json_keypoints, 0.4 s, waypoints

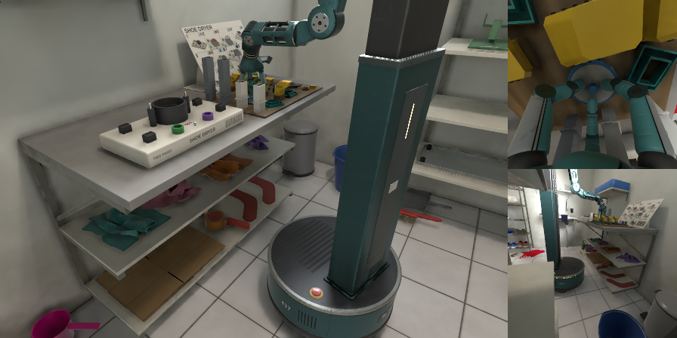R 434 51 837, -1 -1 -100, -86 52 0, 30, tips 0 -23 153, 20 12 153, -20 12 153. Base. Camera -515 821 1199, 67 -54 -50, -64 -77 -2
{"arm": {"points": [434.5, 52.1, 957.2, 455.1, 38.6, 837.1, 412.6, 64.3, 837.2], "thumb": [0.0, -22.9, 152.7], "index": [20.1, 11.6, 152.7], "middle": [-20.1, 11.6, 152.7]}, "base": [0.0, 0.0, 0.000]}

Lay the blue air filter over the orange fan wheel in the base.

{"arm": {"points": [433.6, 51.3, 951.3, 454.1, 38.9, 831.3, 413.2, 63.8, 831.3], "thumb": [0.0, -21.4, 152.7], "index": [18.7, 10.4, 152.7], "middle": [-18.5, 11.1, 152.6]}}
